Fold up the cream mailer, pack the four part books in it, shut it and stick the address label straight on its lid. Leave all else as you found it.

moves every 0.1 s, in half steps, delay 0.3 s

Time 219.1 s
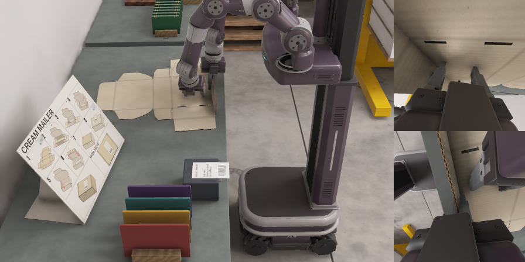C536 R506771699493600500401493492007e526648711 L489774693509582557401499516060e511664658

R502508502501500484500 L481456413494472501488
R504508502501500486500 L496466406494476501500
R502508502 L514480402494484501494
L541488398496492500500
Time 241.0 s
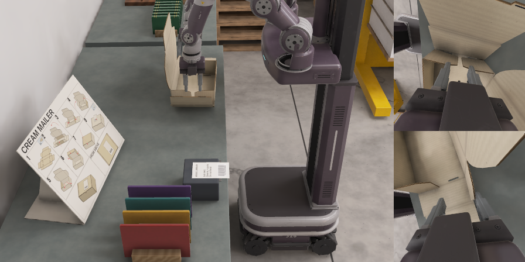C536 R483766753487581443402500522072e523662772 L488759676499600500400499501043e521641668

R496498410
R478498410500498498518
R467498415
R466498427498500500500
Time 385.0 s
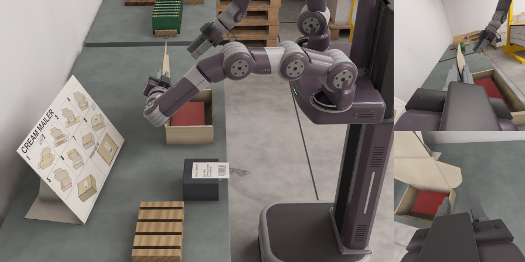C536 R486728693425561476470500595046e562632696 L466708619500500600584554500016e523673573

L528518500499500584495
L526522500497500587500
L522524500498500589500
L518526498500500590500
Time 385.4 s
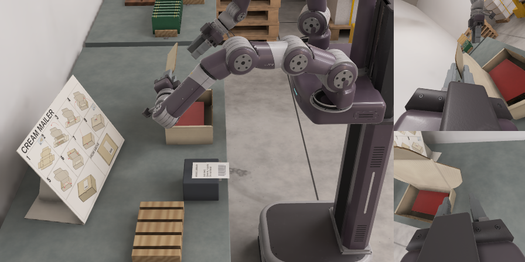C536 R486728693425561476470500595046e562632696 L472710619500499600538592500017e525669572

L514528499500500590500
L510528499498500591500
L504528500498500593500
Re500500500 L500526500500500594500e490524499
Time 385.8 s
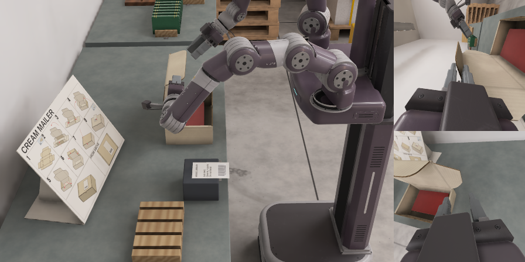C536 R486728693425561476470500595046e562632696 L476716619500500600476597500017e526670572

L494524501500500596500
L492520499499498586508
L498510500501498534500
R504498500 L506496499500500476510
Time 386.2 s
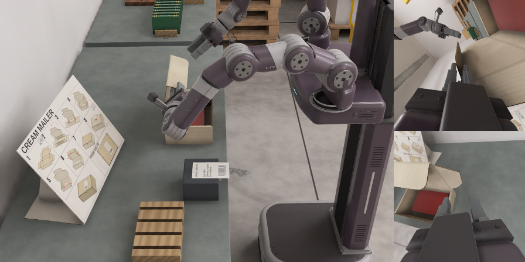C536 R486728693425561476470500595046e562632696 L477722619501500600421561501016e525675572

L510486497500500430503
R502498502 L509482491500500404500
R495494508500494500500 L504478482501500392506
R489490515500486500500 L499476470501500392513
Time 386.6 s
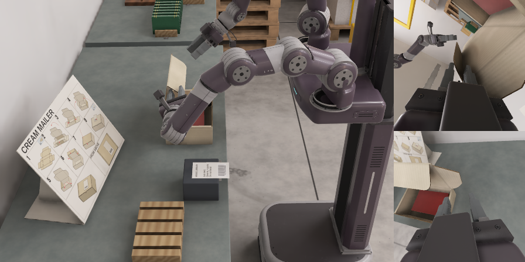C536 R486728693425561476470500595046e562632696 L476725619501500600408539500027e524677571

R486488519498478500500 L496474450499500396500
R484486521498472502500 L495472436499498400503
R482486520498470502500 L494480434500484408500
R481486516498472502500 L495492442499468416500
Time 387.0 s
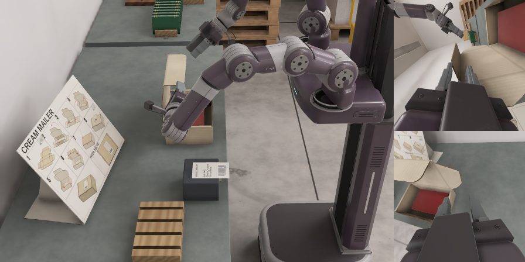C536 R485727694426561472465500594046e561632698 L477720615500500600460592500033e525673569

R481488512498472502500 L496496448495460418500
R479488508500472502500 L496498452495458418504
R476490504500472502500 L496500458493458420500
R476492500498472500500 L495500464493458420500
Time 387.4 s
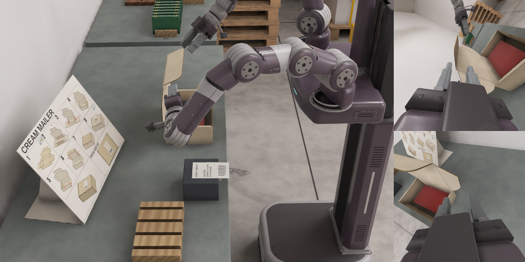C536 R481725698433560457446501584046e557634705 L475717602489503599528596500036e528668562

R475494494498472500500 L492500477493458420500
R473494488498472502500 L489502489491458420505
R472496480498472502500 L482510504491458422500
R472496474498472502500 L477518514492460424500
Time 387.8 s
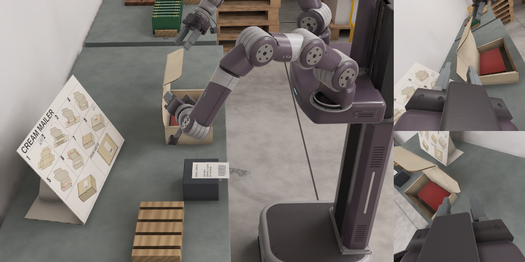C536 R476723699443560444430501571046e551639710 L474717593465522591575564514040e536654559

R478496476500478502500 L477520518493468440500
R485498483500486502500 L483516515495476460500
R493498489498492502500 L493508509498486478500
hold
